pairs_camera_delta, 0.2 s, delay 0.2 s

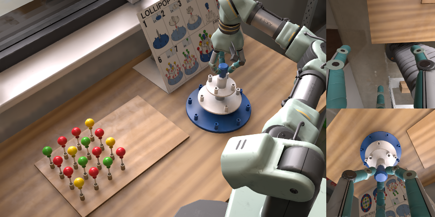R 186 -127 1376, 0 67 74, -92 -29 26, 26, tips 0 -20 145, 18 10 146, -19 11 146. L -256 332 758, 1 67 74, 31 -71 64, 142, tips 0 82 147, 71 -41 147, -71 -41 147. Base. Camera 1887, 0 -67 -74

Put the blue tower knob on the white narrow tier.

R: position x=-1 y=+1 z=+0 rotation rx=+0.2 ry=+33.6 rz=+37.1 grip=-15 thumb thumb_x=+0 thumb_y=+6 thumb_z=-2 index index_x=-10 index_y=-6 index_z=-4 middle middle_x=+10 middle_y=-6 middle_z=-5 | L: position x=+0 y=+0 z=+0 rotation rx=+0.1 ry=+0.0 rz=+0.0 | base forward=+0 left=+0 turn_left=+0.0
